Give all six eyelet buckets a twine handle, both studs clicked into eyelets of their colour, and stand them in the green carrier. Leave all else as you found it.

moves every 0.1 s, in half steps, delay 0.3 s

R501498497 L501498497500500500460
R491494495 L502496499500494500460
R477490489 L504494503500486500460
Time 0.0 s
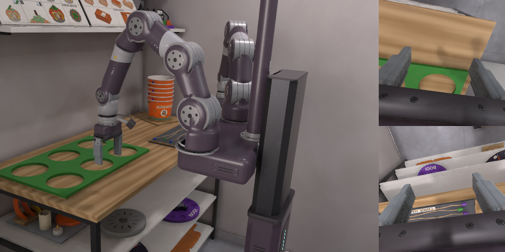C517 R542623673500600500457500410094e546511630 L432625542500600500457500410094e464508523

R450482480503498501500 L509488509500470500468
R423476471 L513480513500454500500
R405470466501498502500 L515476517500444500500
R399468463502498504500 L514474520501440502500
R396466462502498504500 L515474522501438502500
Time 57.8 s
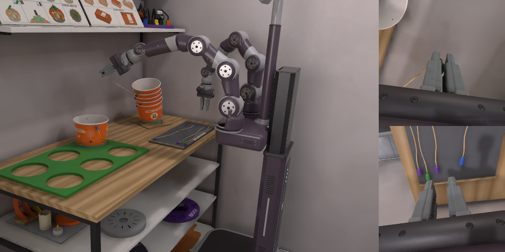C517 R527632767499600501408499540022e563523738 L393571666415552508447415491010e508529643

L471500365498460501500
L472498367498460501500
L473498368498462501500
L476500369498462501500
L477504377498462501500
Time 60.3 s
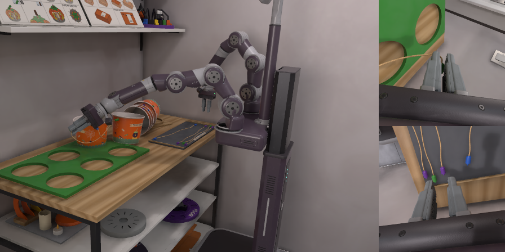C517 R528632767500600500409500542022e564523738 L379621601428552454463415462010e486567630

hold
L503496501
L501496502
L501494506500502500500
L501492511499502498500
hold
L502496504
hold
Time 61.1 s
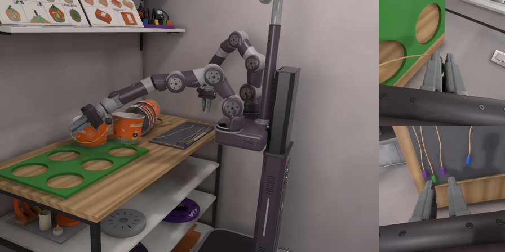C517 R528632767500600500409500542022e564523738 L378621602427552455463415462010e486567631

hold
L502496499
L501496497499500503500
hold
hold
hold
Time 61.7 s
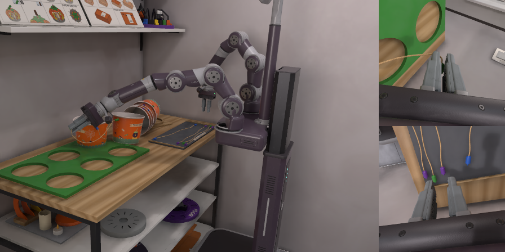C517 R528632767500600500409500542022e564523738 L378620603427552455463415463010e486566631

R494490487503486501500
R485478474504468504500
R475462454508448507500
R465450439512430510500
R459444431513420509500
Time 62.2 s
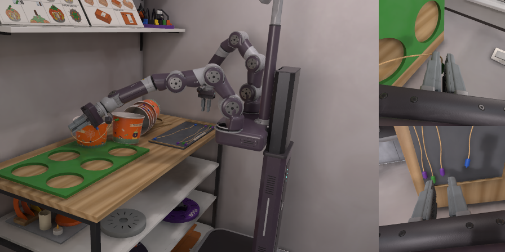C517 R526630764499600502405498531022e565522735 L378620603427551454463415463010e486567631

R456444428513418509500
R456444428514418511500
R455442426514416511500
R454442425516418510500 L503498501
R454440425516418510500
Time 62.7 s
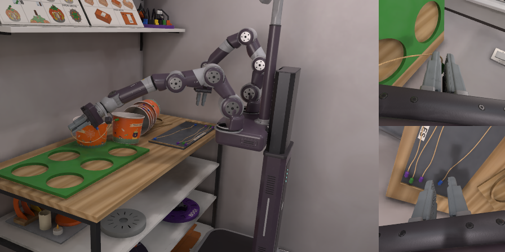C517 R515616746485598510409491460022e575517723 L378620603427551455463415463010e486567631

R453440423517420512500
R456442424517422512500
R465454439514440511500
R478468460508460507500
R488482481504478503500
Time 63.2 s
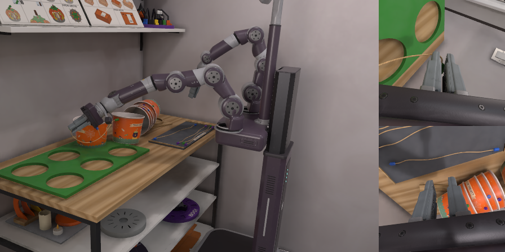C517 R503602727469595510456495410022e582515720 L378620603427551455463415463010e486567631

Re491476500
hold
hold
hold
hold
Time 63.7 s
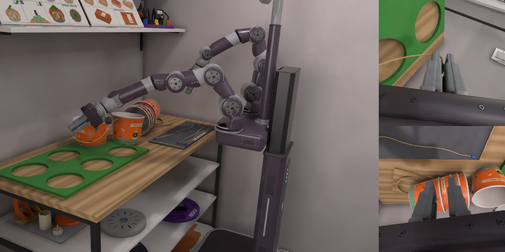C517 R499596719464593507481500402022e583515720 L378621603427551455463415463010e486567631

Re493476499
R504500503
Re493476499
Re493476499
Re493476499
Re493476499
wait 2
R506502504496512500528 L507494501501502497500
R509506509491526500500 L513494498501506493500
R512514514485546496500 L518490496501512488500
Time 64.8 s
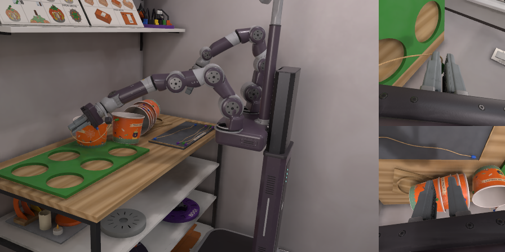C517 R499596720464593507480500402022e583515720 L378620603427551455463415463010e486567631

R514520520479562495500 L522488496502518486500
R515522522479570493500 L526488494503520483500
R517524521479574493500 L529488495503520483500
R515522522479574495500 L529488495502518481500
R516522523482574495500 L527488496502518481500
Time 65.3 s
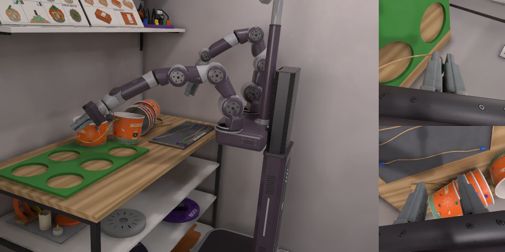C517 R501601724471595508438488422050e580515720 L383618602428559464450420467010e488556628

R516522523484574495500 L529490495503520483500
R517524521483576493500 L530490494502520481500
R517522521486576494500 L530488494502520481500
R517522521488576493500 L530488497502520481500
R515522522488576495500 L530488498503520483500
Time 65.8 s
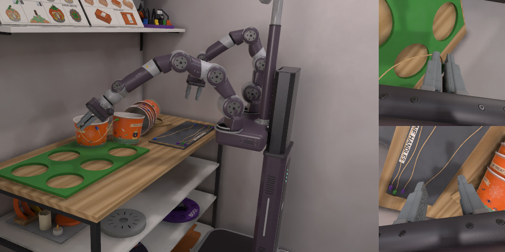C517 R505607729483598507403484484050e574516721 L390615600433571478433430476010e489541623

R515522522490576494500 L530486497503520483500
R517522521492574493500 L530486497503520483500
R517522521491576491500 L529486495503520483500
R515522522494576492500 L529486495503520483500
R514520520496570491500 L527486496503518483500
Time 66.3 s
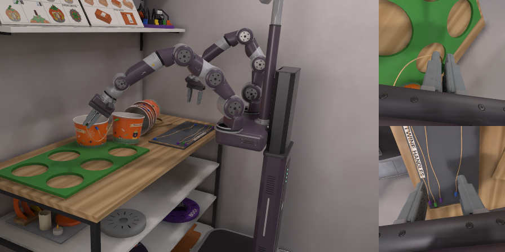C517 R509614735494600505416493554050e568518723 L397613598443581491419442489010e492536619

R512514514496554493500 L522488496503514487500
R509510509498536496500 L516492496501510493500
hold
R504500503500504500500
R503498501e480474505 Le498504501
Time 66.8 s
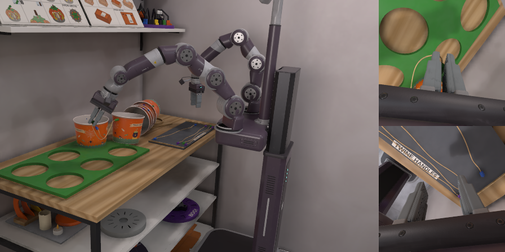C517 R511619739503600501456501590050e563519725 L402610597452588500412452499010e493535616

hold
hold
hold
L504496500500500500500
hold
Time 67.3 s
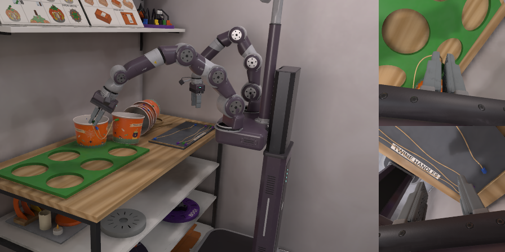C517 R511619739503600500460501592050e560516726 L403610597453588501412453500010e493536616

hold
L502498504
hold
L504496504 B500502500
L507496505
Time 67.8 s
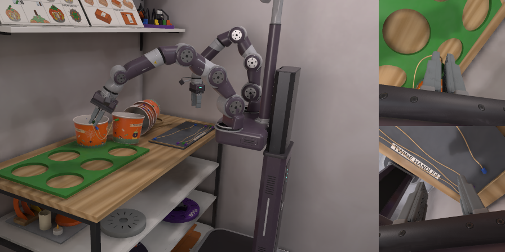C517 R511619739503600500460501592050e560516726 L403610597453588501412453500010e493536616

L504498504 B500503500
L505498506 B500504500
L506496508 B500505500
L507496510 B500505500
L506496513 B500506500
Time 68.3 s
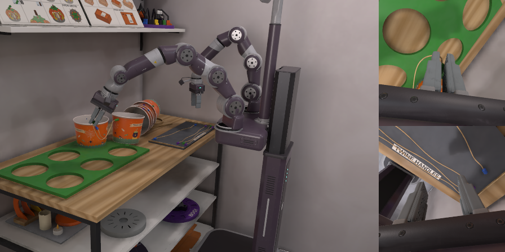C517 R511619738503600500460501592050e560516725 L403610597453588501412453500010e493535615

L507498514 B500506500
L509498513 B500507500
L510496515 B500508500
L508498516 B500509500
L508500516 B500509500
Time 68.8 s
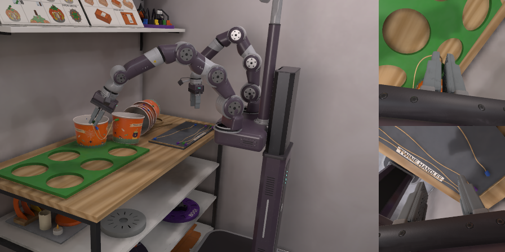C517 R510619735503600500460501592050e559516722 L403610597453588500412453500010e493534614

L511498517 B500509500
L512496521 B500510500
L512496523 B500511500
L511496522 B500512500
L512498521 B500512500
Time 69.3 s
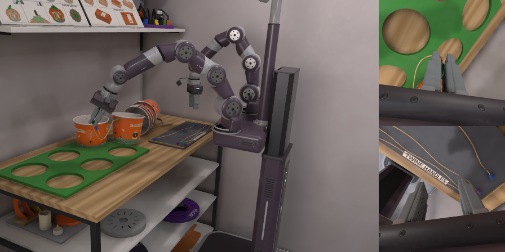C517 R508619731503600501460501592050e557516718 L403610597453588500412453500010e493532612

L512498523 B500513500
L512498525 B500513500
L512498525 B500513500
L513498527 B500514500
L513496527 B500514500
